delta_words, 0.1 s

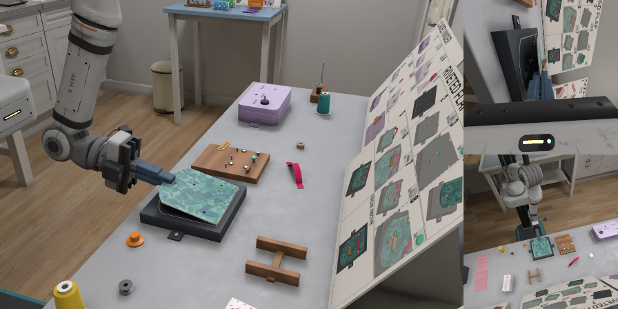R -114 420 639, 93 20 -32, 19 -98 -7, 2. Camera 472, 1 49 87, 100 -2 0

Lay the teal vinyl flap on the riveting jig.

R left 1 down 5 away 1 tipnear 1 open 21
